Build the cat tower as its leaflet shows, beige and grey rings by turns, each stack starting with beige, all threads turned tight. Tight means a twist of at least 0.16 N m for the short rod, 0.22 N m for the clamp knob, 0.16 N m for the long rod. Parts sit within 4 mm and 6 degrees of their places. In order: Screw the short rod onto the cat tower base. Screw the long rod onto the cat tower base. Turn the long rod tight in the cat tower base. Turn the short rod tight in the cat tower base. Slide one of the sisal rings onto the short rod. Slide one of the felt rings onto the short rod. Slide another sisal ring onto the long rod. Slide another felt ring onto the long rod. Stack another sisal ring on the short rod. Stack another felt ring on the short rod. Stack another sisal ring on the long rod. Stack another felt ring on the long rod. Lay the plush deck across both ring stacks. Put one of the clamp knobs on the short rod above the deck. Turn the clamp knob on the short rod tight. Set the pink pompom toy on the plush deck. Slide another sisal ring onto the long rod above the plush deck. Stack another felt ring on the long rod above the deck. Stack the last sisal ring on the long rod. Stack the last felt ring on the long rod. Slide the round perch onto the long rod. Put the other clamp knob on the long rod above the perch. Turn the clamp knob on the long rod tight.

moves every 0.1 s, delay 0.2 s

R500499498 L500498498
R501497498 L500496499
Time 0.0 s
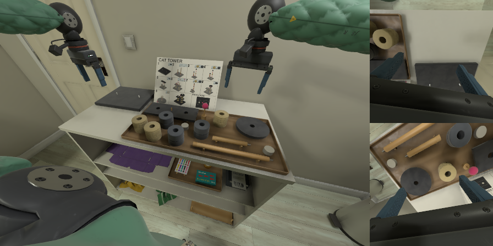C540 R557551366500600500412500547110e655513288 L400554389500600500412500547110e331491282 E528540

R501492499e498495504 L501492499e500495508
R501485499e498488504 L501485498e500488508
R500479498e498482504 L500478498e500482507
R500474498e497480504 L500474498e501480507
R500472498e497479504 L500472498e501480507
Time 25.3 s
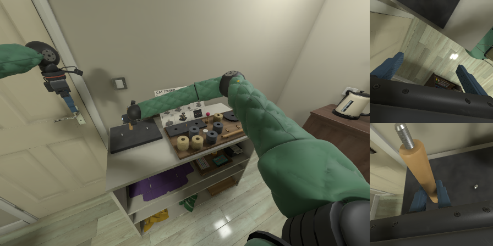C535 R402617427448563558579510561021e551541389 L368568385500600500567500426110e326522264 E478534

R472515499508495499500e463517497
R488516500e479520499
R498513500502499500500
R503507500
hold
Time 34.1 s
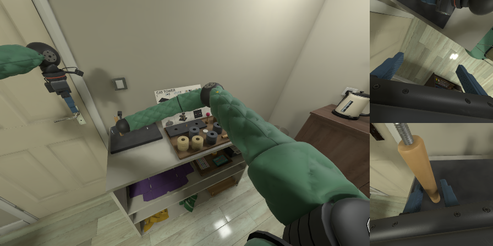C535 R387631425444556561574500568045e536553388 L368568385500600500567500426110e326522265 E478534

R507494494
R514491487500500501487e506499501
R526486479498501501500e516493502
R538483475496503501500e529493503
R548487481492506502500e539497503
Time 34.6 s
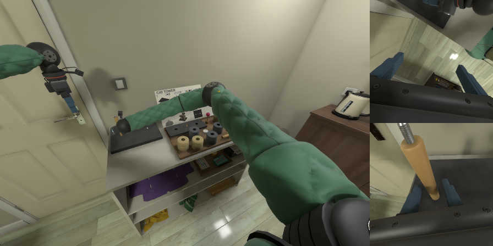C535 R391628422444556561574501567041e542550388 L368568385500600500567500426110e327522265 E478534

R556492490488508503500e546498502
R558497497486509504500e548500500
R558498500485510504500e549501498
R560499500484511504500e551502496
R559498499484510504500e551502493
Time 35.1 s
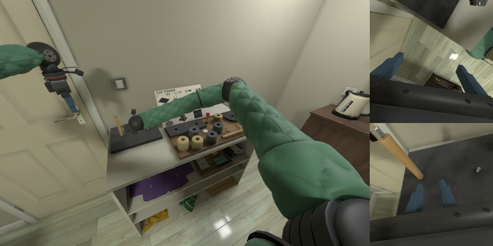C535 R417623415448563557581516556032e568546389 L368568385500600500567500426110e326522265 E478534

R560499498484510504500e551502491 Le504504510
R560499498484510504500e550503489
R559495500484511504500e549499487
R559500499484510504500e549503484
R558499499484510504500e550503481
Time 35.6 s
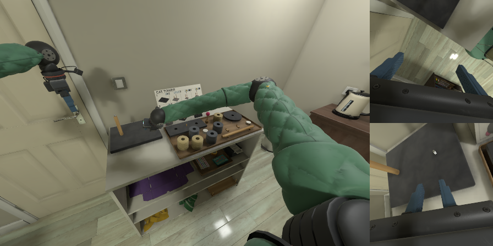C535 R448624415453575547588535532032e598547383 L368569385500600500567500426110e326523264 E478534

R559497499484510504500e549502479
R558496498484510503500e546502478
R557496499484510503500e543503477
R558498498484511504500e544505474
R557496498485510504500e540505473
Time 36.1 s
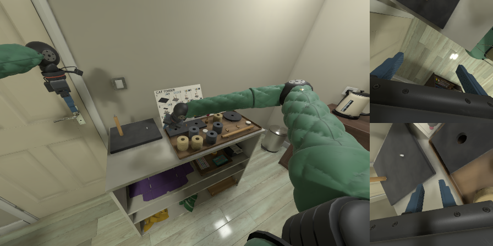C535 R478623415455583532588547503032e627547370 L368568385500600500567500426110e325522265 E478534

R557497498485510504500e538506472
R557497499484510504500e536508471
R556496499484510503500e534506471
R558498499484511503500e531508471
R555497500485511503500
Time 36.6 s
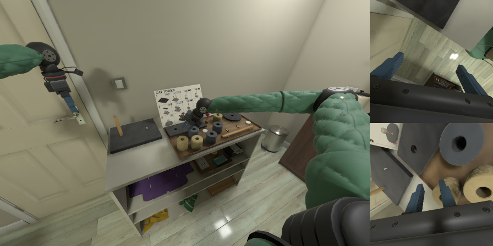C535 R505621414453586519583551476032e646548356 L368567385500600500567500426110e325522265 E478534

R556500501484511503500
R555500503484510502500
R556501505484511502500
R556503506484511501500
R555504508484511500500
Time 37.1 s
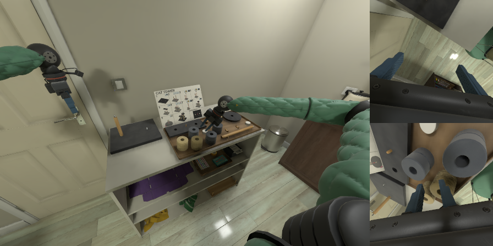C535 R535622415450587503572544447032e663553338 L367568385500600500567500426110e325523265 E478534

R554505510484511500500
R554507511484511499500
R553509513484511498500
R551510515485511498500
R546510516486510497500e493499511 Le504502508
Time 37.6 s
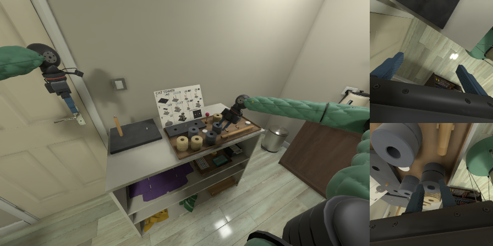C535 R564626420448585488558525423032e670556328 L367568385500600500567500426110e325523265 E478534

R539510515488509497500e490498515
R528506512491506497500
R518505508494504498500
R508501503
R502499500499501499500
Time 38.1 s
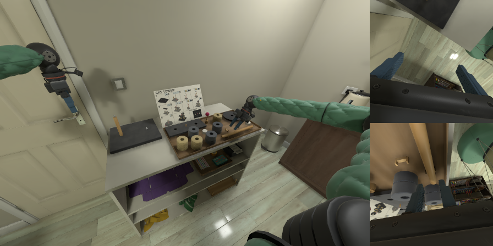C535 R587631428448582477544503410032e669555329 L367568385500600500567500426110e324522265 E478534

R500498499500500499500
hold
R500500498
R499507498
R498516498
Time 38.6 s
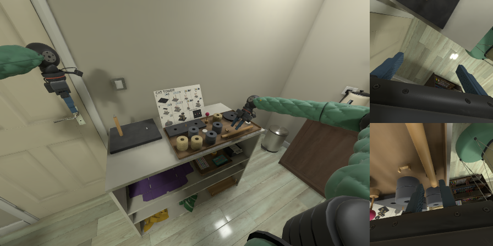C535 R589632430449582476543500410032e668556330 L367568385500600500567500426110e325522265 E478534

R498525499500501500500
R499529499
R499526498
R499517498
R500507498
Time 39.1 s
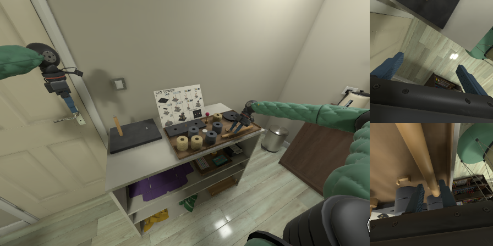C535 R589644430449582476542499409032e666558333 L367568385500600500567500426110e325522265 E478534

R500501498
hold
R499498499500500500469
hold
hold
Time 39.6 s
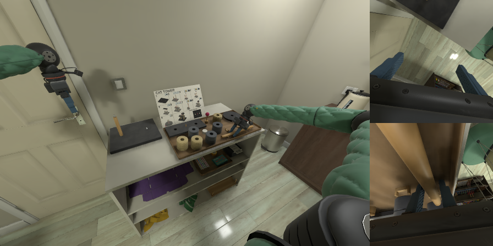C535 R589648430449582476542500409032e666558333 L367568385500600500567500426110e325522265 E478534

hold
R500497499
R500490499
R499480498
R497465498501499500500
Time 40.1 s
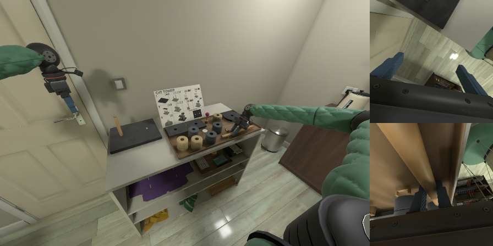C535 R589647430449582476542499409021e666558333 L367568385500600500567500426110e325522265 E478534

R492454500503498500500
R480454501507495500500
R468461503511492501500e493491510 Le504502509
R460474504514490501500
R456481505515490502500
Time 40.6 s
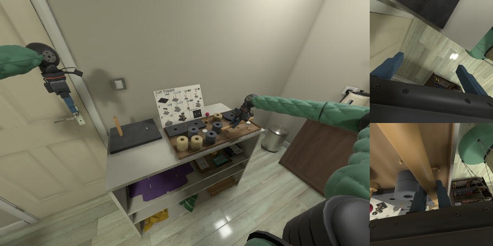C535 R581627431450584480548508413021e667555331 L367568385500600500567500426110e324522265 E478534

R455487505515490502500
R456487505516489502500
R455486504516489502500
R455486503516490502500
R455486504516490502500e482493521
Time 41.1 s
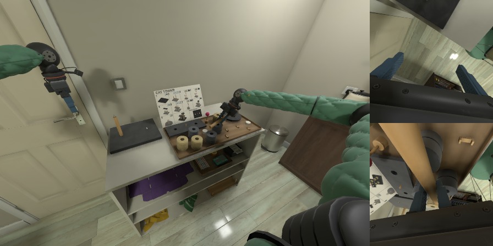C535 R558620434450586494564533430021e663553337 L367568385500600500567500426110e325522265 E478534

R456487504515489502500
R455486504516489501500
R455488504516490501500
R455489504516490500500
R454489504516489500500
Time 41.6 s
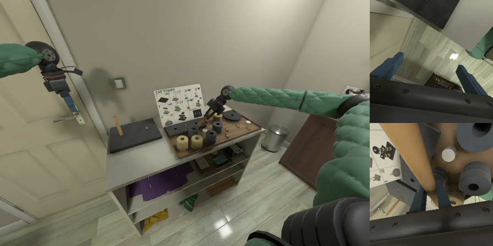C535 R534613437447584509574551456021e656549346 L367567385500600500567500426110e325522265 E478534

R454489504516489499500
R453490504516490499500e469494528
R453491504516490498500e469493527
R453492504516490498500e467494527
R454493504516490497500e465496527
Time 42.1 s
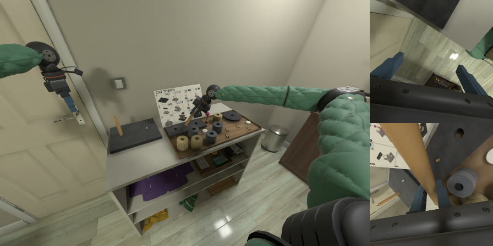C535 R509610440446581522581557488021e644547357 L367568385500600500567500426110e325522265 E478534

R453493504517490497500e463497527
R454494504516490497500e461494526
R454495504516491496500e461497525
R455495504516491495500e460497524
R454496503517491495500e457497524
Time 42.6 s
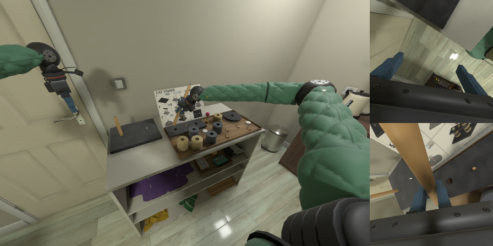C535 R487607443445577533584552516021e631544366 L368567385500600500567500426110e325521265 E478534

R455498504516492495500e455499523
R454497504516492495500e453499522
R454497504516491494500
R455498504516492494500
R455498504517492494500e451505518
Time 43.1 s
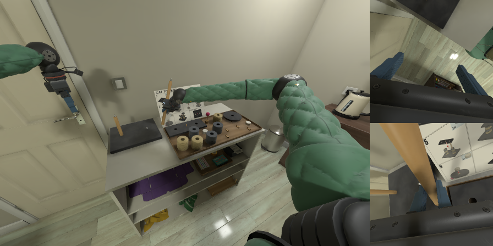C535 R463607445446570546583535543021e612541377 L368568385500600500567500426110e326521264 E478534

R455498503517492494500e451504516
R455498503516492495500e451504514
R456500503515492495500e453506512
R467506503512494496500
R477513501509495497500
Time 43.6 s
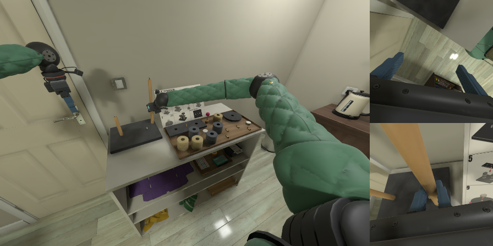C535 R437607449445560558577508564021e586542386 L368568385500600500567500426110e326522264 E478534

R490516500
R498513499502499500500
R502507499
R502502499
hold
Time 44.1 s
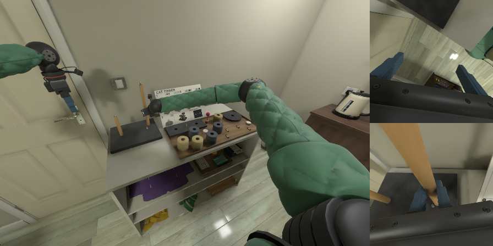C535 R430614449444557561574500568021e580547387 L368568384500600500567500426110e326521264 E478534

hold
hold
hold
R498499495e489503502
R494501491e488503502
R493501490e487505502
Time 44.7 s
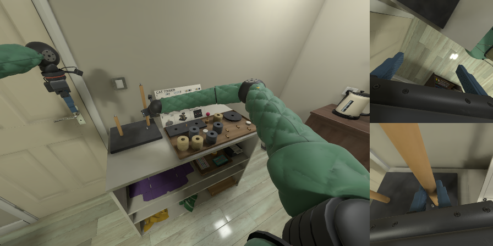C535 R430614449444557561574500568021e580548387 L368568385500600500567500426110e326521264 E478534

R494502491e488506502
R497503494e489507502
R500504497501500501500e490508502
R502507498e491511502
R501507499500500500500e492510502 Le503505510
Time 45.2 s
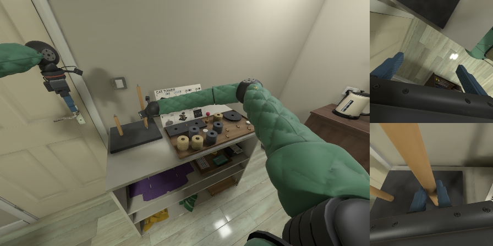C535 R427615445444556561574500567021e578549388 L368567385500600500567500426110e326521264 E478534

R501510499e492510503
R501512499e491510501 Le504507510
hold
R501513500
hold
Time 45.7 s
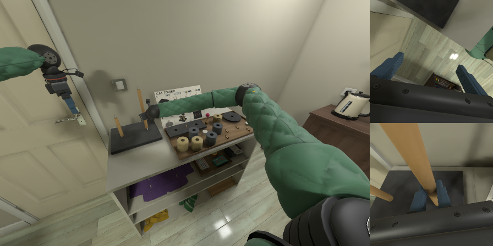C535 R426617446444554562574499567021e577552389 L368568385500600500567500426110e326523266 E478534

hold
R502502499
R502496500
R505490503
R508485505
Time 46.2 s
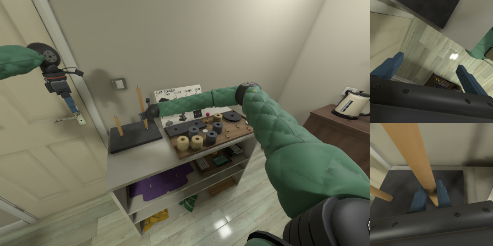C535 R426617446444555562574500568021e577551388 L368568385500600500567500426110e326522265 E478534

R510488507e499495500
R510495508e498497500
R507499506
hold
hold
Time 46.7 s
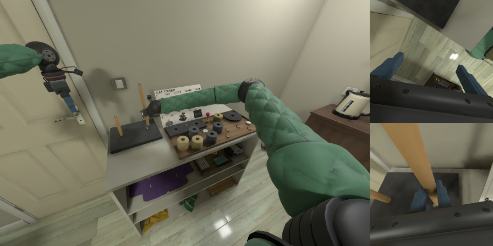C535 R430613449444556561574500568020e580547388 L368567384500600500567500426110e326522264 E478534

hold
hold
hold
R498499494501500501500
R494501490
